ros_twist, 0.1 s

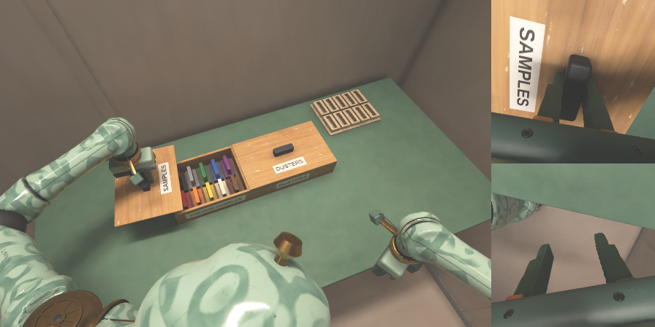R 329 -312 128, 1 -1 -100, 83 -56 1, 50. L 451 368 153, -1 0 -100, -42 91 1, 22. Base. Camera 103 -28 870, 53 13 -84, 17 -98 -4

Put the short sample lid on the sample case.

right_twist: {linear: {x: 0.000, y: 0.000, z: 0.000}, angular: {x: 0.00, y: 0.00, z: 0.00}}
right_gripper: {position: 0.050}
left_twist: {linear: {x: 0.037, y: -0.070, z: 0.000}, angular: {x: 0.04, y: 0.03, z: -0.67}}
left_gripper: {position: 0.011}
cmd_vel: {linear: {x: 0.000, y: 0.000}, angular: {z: 0.00}}
